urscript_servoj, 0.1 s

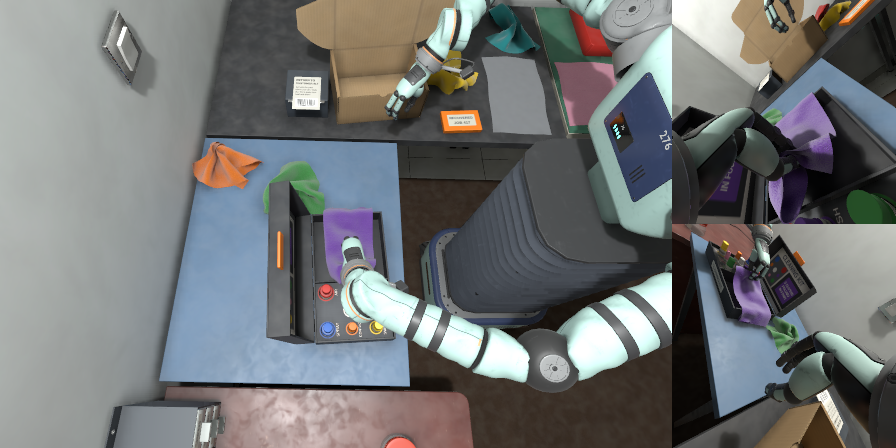R joints 49 77 -50 122 77 -55 43, 469 -214 162, 7 5 -100, 82 57 8, 26, tips 13 20 104, 17 59 105, 3 58 105. L joints 63 39 -53 59 127 -67 -46, 596 128 85, 4 -17 -99, -22 96 -17, 0, tips 12 -24 103, 17 -35 103, 4 -34 103. Torso joints 266. Base. Camera 647 379 870, -2 -39 -92, -100 1 2
servoj([0.8607, 1.3400, -0.8708, 2.1305, 1.3368, -0.9586, 0.7491]) # right
rq_move(172) # right
set_thumb([0.013, 0.020, 0.104]) # right
set_index([0.017, 0.059, 0.105]) # right
set_middle([0.003, 0.058, 0.105]) # right
servoj([1.0929, 0.6854, -0.9234, 1.0295, 2.2221, -1.1703, -0.8042]) # left
rq_move(255) # left
set_thumb([0.012, -0.024, 0.103]) # left
set_index([0.017, -0.035, 0.103]) # left
set_middle([0.004, -0.034, 0.103]) # left
set_torso([0.266])
set_base([0.000, 0.000, 0.0000])

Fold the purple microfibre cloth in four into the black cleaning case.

set_index([0.017, 0.059, 0.106]) # right
set_middle([0.003, 0.059, 0.106]) # right
servoj([1.0880, 0.7018, -0.9131, 1.0310, 2.2346, -1.1886, -0.8101]) # left
set_thumb([0.015, -0.044, 0.096]) # left
set_index([0.015, -0.024, 0.096]) # left
set_middle([0.004, -0.030, 0.101]) # left
set_base([0.000, 0.000, -0.0001])
